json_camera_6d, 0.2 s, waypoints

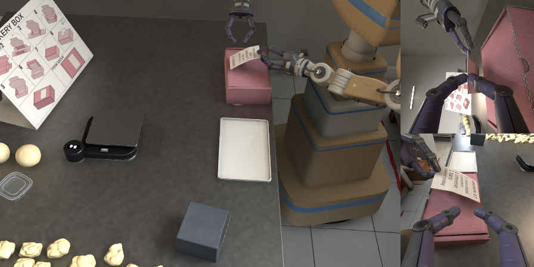R 142 -338 1694, -7 98 -21, -100 -7 4, 22, tips 0 -19 146, 0 19 147. L 209 -274 1614, -77 -37 52, 15 68 71, 0, tips 0 8 146, 0 -6 146. Base. Camera 1114, 2 -69 -72
{"right": {"position": [0.142, -0.338, 1.694], "rotation": [-0.022, -0.207, -0.978, -0.997, -0.067, 0.037], "gripper": 0.022, "thumb": [0.000, -0.019, 0.146], "index": [0.000, 0.019, 0.147]}, "left": {"position": [0.209, -0.274, 1.614], "rotation": [0.620, -0.629, 0.469, 0.155, 0.684, 0.713], "gripper": 0.000, "thumb": [0.000, 0.008, 0.146], "index": [0.000, -0.006, 0.146]}, "base": [0.000, 0.000, 0.000]}

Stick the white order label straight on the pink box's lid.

{"right": {"position": [0.142, -0.338, 1.694], "rotation": [-0.025, -0.208, -0.978, -0.997, -0.062, 0.038], "gripper": 0.022, "thumb": [0.000, -0.019, 0.146], "index": [0.000, 0.019, 0.147]}, "left": {"position": [0.209, -0.273, 1.613], "rotation": [0.620, -0.631, 0.466, 0.157, 0.683, 0.714], "gripper": 0.000, "thumb": [0.000, 0.003, 0.144], "index": [0.000, -0.002, 0.145]}, "base": [0.000, 0.000, 0.000]}
